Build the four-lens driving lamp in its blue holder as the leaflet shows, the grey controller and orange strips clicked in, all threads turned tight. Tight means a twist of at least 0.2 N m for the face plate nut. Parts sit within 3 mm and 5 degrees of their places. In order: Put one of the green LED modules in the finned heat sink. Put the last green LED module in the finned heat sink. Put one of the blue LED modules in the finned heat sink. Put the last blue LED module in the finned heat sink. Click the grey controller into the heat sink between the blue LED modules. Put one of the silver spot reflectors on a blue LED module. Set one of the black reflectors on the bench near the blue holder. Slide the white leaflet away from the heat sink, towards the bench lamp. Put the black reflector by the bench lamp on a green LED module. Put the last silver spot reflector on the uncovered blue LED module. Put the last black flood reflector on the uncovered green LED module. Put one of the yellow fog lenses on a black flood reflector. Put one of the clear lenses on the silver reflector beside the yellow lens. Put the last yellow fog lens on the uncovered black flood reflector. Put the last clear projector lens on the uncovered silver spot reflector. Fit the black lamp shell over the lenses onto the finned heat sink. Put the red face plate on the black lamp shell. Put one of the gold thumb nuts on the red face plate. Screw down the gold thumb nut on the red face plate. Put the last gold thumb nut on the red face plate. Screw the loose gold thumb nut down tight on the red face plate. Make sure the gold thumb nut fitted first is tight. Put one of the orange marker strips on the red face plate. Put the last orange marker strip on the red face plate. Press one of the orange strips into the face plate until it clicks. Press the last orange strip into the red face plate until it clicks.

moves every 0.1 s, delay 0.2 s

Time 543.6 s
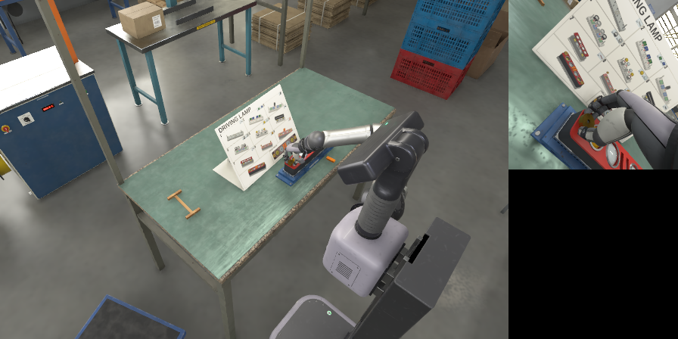C548 R542760496501600499433501574020t512522604i521553605m505555605r492536547e628691461

R501499500501562501500t502514496
R501499500501561500500t501512497i499493498m500494498
R501499499501554500500t500504499i499498499m500498499
R500499499501541500500t500499500i500501500m500501500
R501499499500515500500t500498500i500503500m500503500
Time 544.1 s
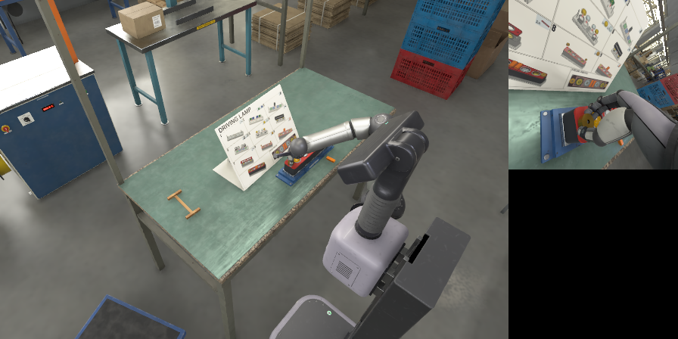C548 R542760497500600500515500599020t513521604i521553605m505555605r492536547e610684465

R500499499500488500500t500497500i500504500m500504500
R500499499500463500500t500497500i500505500m500505500e534506498
R500499498500448500500t500495500i500507500m500505500r500499504
R500499498500440500500t500498500r500497505
R499499498500437500500i499503500r500498506
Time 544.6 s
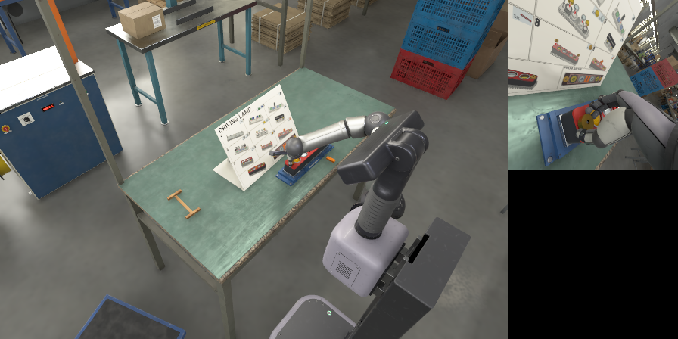C548 R543760497500600500514500599029t513517604i521558605m505560605r492536547e606683465

R499499498500439500500r500499505
R499499498500443501500e536520490
R499499499500450501500r500500502
R499499499500455501500
R499499499501460501500r500500501
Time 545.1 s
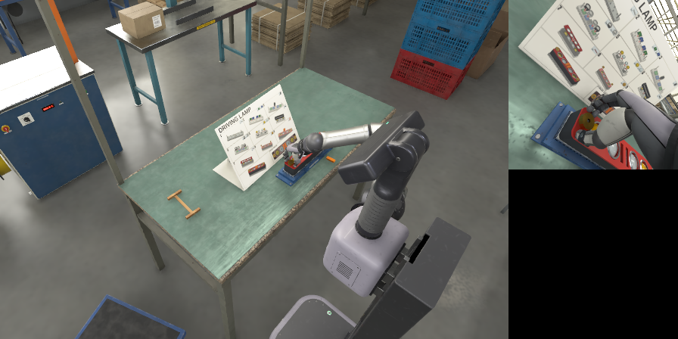C548 R542760496501600499432501573034t513516604i520562605m505562605r492534554e626690461

R499499499501462501500
R500499499501462500500
R500499499500460500500
R500499499500456500500
R499499498500450500500t500504500i500496500m500496500
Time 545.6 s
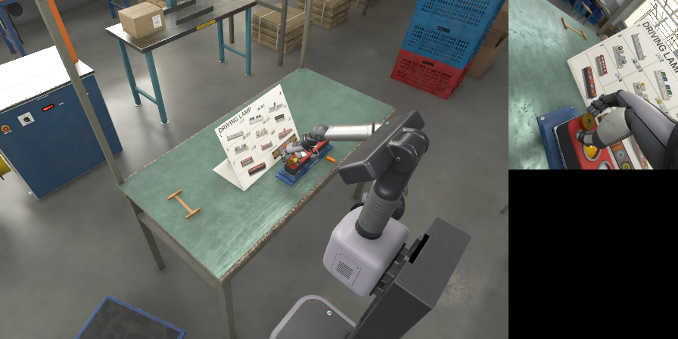C548 R543760496500600500403500522034t513516604i520562605m505562605r492534555e629693461

R499499498500444501500t500505500i500495500
R498499498499441501500t500505500i500495500m500495500
R498498498499447501500t500504500i500495500m500495500e457507512
R498499498500457501500t500504500i500495500m500495500
R500499498500473501500t500499500i500495500m500495500
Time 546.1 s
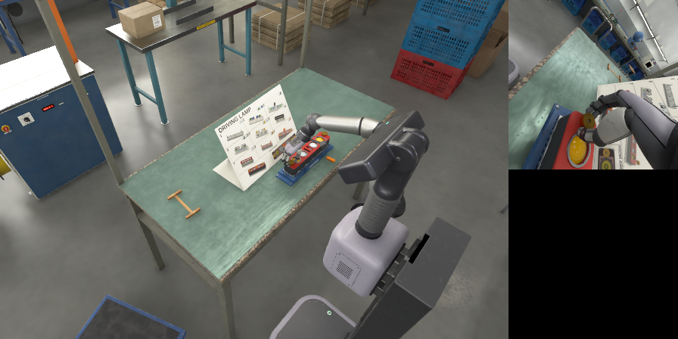C548 R543760496501600500415501448025t513521604i520558605m505558605r492534555e617694465

Rm500501500
Rt499507498i500498499m500498499
Rt500515497i499496498m500495498r500500498
R500499499t501516496i499495498m500494498
R499499499500502500500t501512497i499495499r500500497
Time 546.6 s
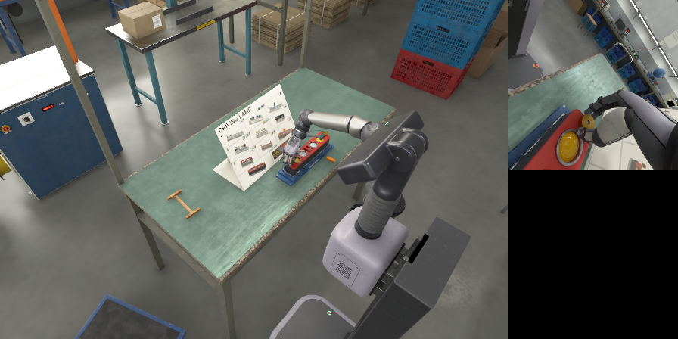C548 R543760496500600500435500424022t513521604i520554605m505555605r492534555e607696467

R499499498500511500500
R500499499500524500500r500500498
R500499499501540499500r500500498
R500500499501552499500
R500500499500557500500r500500498
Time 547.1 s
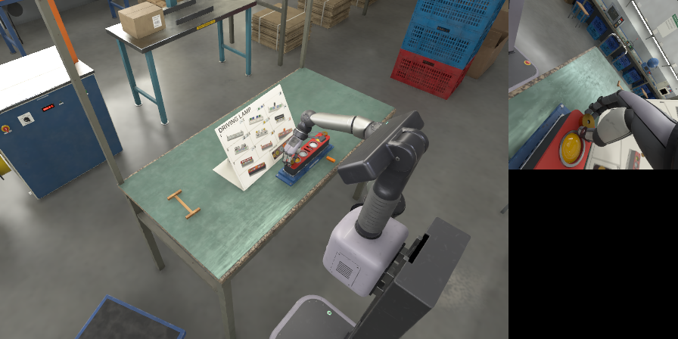C548 R543760496500600500423500436020t513522604i520554605m506555605r492534552e610695467

R500500499500556501500t501513497i499494498m499493497r500500498
R500499500500550501500t502514496i499493498m499492497r500501498
R499499500500545501500t502515496r500501498e519497491
R499499500500541501500
R500499500500539501500r500501499
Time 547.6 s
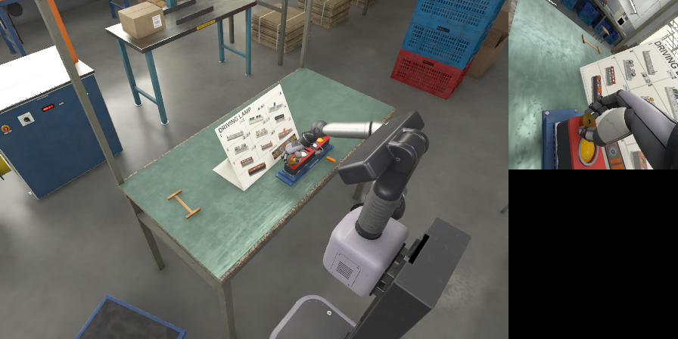C548 R543760496501600500400501510020t512523604i520554605m505556605r492535549e626693462

R500499500500539500500
R500500500501541500500e495492501
R500499500501546500500
R500499500501551500500
R500499501501556500500
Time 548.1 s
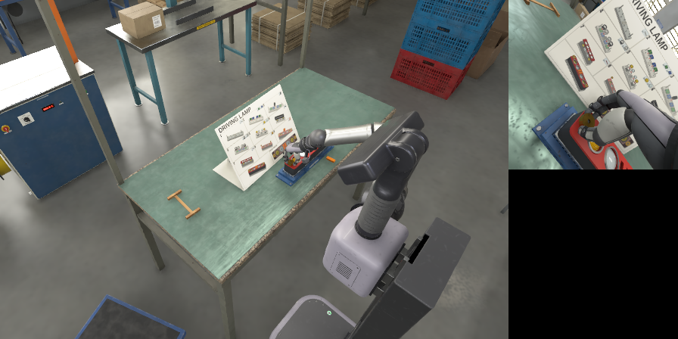C548 R542760496501600500423501564019t513523604i520554606m505555605r492536547e628690460

R500499501501560500500
R501499501501563500500i498491497r500501499
R501499500501562500500t501511497i499494498m500494498e446488507
R501499500501554500500t500504499i500498499m500498499r500499500
R501499499500541500500t499500500i500501500m500502500r500499501
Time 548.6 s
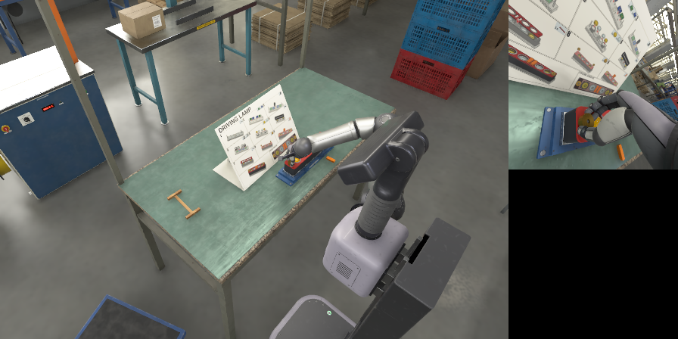C548 R542760496500600500498500600019t514522604i520554605m505554605r492536547e613683464

R501499499500515500500t500499499i500503500m500503500
R500499499500488500500t500498499i500504500m500505500
R500499499500462500500t501497499i500505500m500505500
R500499498500445500500t500496500i500507500m500505500r500499503e551511496
R499499497500437500500t500496500i500505500r500498505
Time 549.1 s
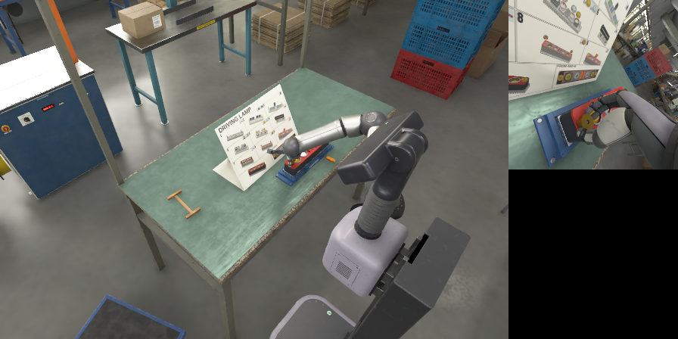C548 R543760497500600500529500596027t513518604i520557605m505558605r492536548e602681465

R499499497500435501500t500499501r500498505
R499499498500438501500r500500505
R499500498500442501500r500500503
R499500499500449500500t500501500e521513494
R499499499500454500500m501501500r500500501
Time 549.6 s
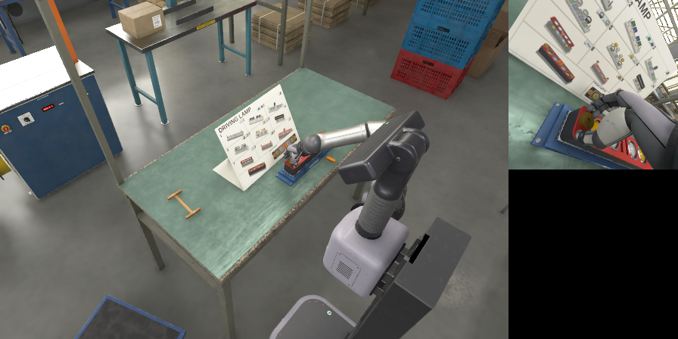C548 R543760496501600499442501582034t513515605i520563605m505562605r492534554e623687462

R499498499501458501500
R499498499501459501500t500504500i500496500m500496500
R500499499500459500500t499505500i500495500
R500500499500458500500i500495500m500496500
R499499499500460501500t500504500i500495500m500496500
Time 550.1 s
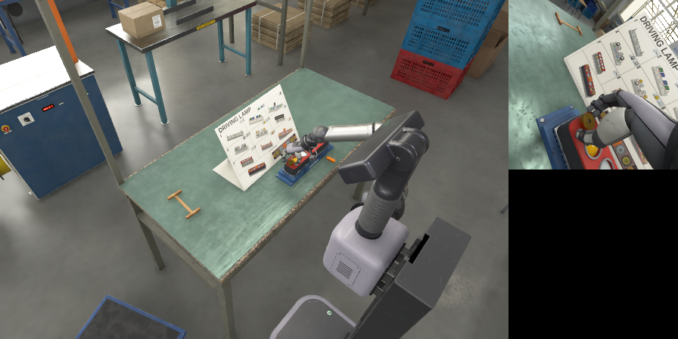C548 R543760496500600500404500529030t513518605i520561605m505561605r492534555e629691460

R498498498500465501500t500504500i500495500m500501500
R498498498500477501500t500504500i499500500m500501500
Rt500503499i499499500m500499500
Rt501509498i499496499m500495499r500500498
Rt501515495i499493498m500492498
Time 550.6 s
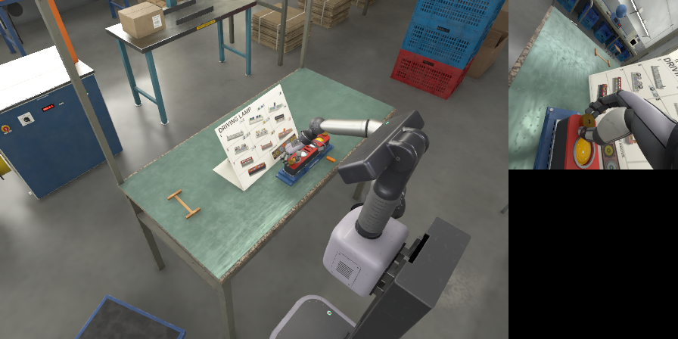C548 R543760496500600500402500480024t513521605i520556605m505559605r492534555e623693463

Rt501513496m500494498r500500497
R499499499500501500500i500496499
R499499499500508500500t501517495i499494498m500494498r500500498
R500499500500515500500t501520493i499493497m500492497r500500498
R499499500500520500500t502522492i499491497r500500498
R499499500500522500500t502515496i499495499m500494498r500500498e511499495
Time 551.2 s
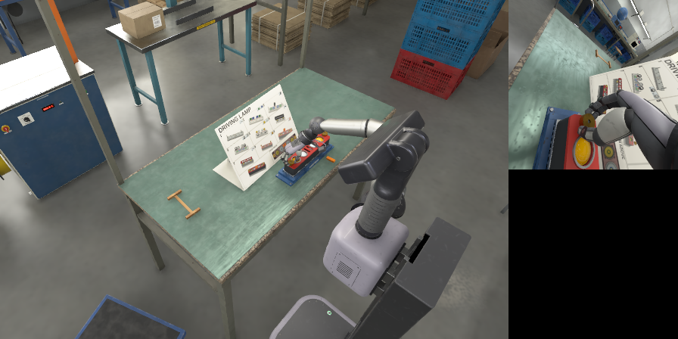C548 R543760496500600500402500481020t513523604i520554605m505556605r492534552e623693463

R499499500500522500500t502514496r500500498
R499499500500521500500r500501498
R499499500500515500500i499494498r500501498
hold
Rt502516495i499493498r500501499
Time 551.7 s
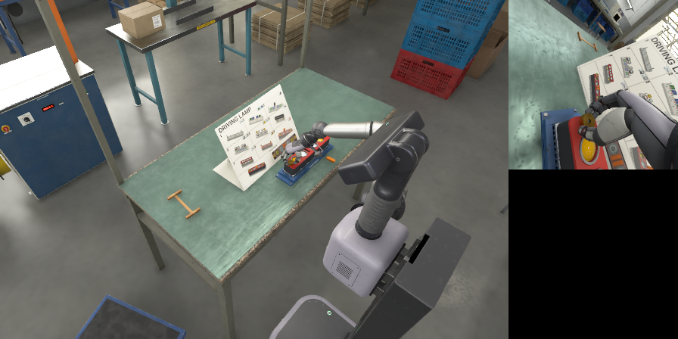C548 R542760496500600500401500512020t513523604i520555605m506556605r492534549e627693461

Rt502515496i499494499
Rt502517495i499493498m499493497r500501499
Rt502519494i499492498m499491497
Rt502521493i499491497
R499499500501502500500
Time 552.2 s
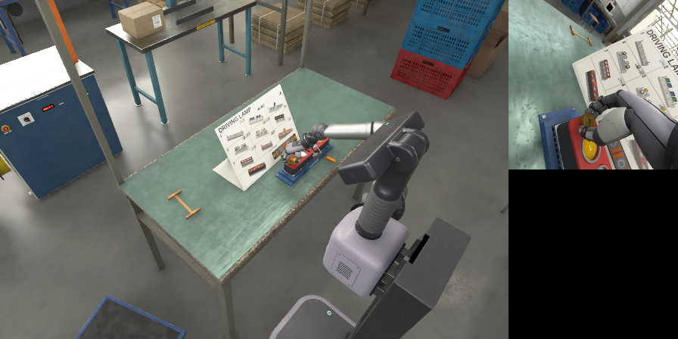C548 R542760496500600499402500518020t513523604i520555605m505556605r492536547e627692461

R500500500501514499500i498491497
R500500500500527499500m500491496
R500500500500536499500e498482497
R500499501500530500500t502520493
Rt502514496i499494498m500494498
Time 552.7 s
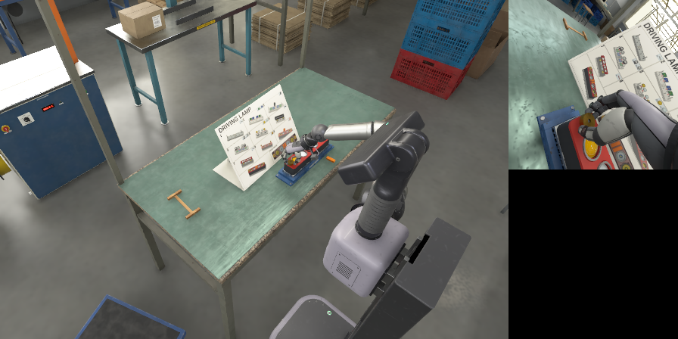C548 R542760496500600500405500531019t513524604i520555605m505556605r492536547e627690461

R500499501500507501500
Rt502517495i499492498m500493498
Rt502519493i498491497m499491497
Rt502521492i498490497
hold
